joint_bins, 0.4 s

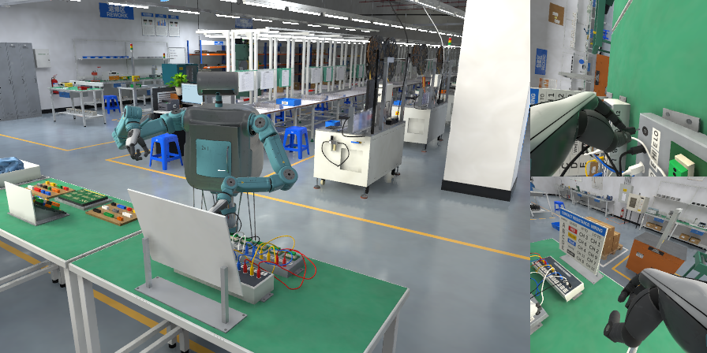R joints 74 38 -45 104 68 -88 65, 521 -131 384, -12 45 -88, 99 -1 -14, 10, tips 18 29 107, 17 65 108, 6 44 74. L joints 30 37 -52 108 2 -64 10, 504 206 88, 36 44 -82, -78 63 0, 0, tips 18 -38 124, 18 -58 125, 6 -45 63. Torso joints 380. Base. Camera 2000 950 832, -90 -32 -28, -34 94 1

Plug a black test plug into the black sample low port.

128 128 128 128 128 128 128 28 128 128 128 128 128 128 128 128 128 130 126 126 121 130 128 125 1 128 128 128 128 128 128 128 128 128 128 128 128 128
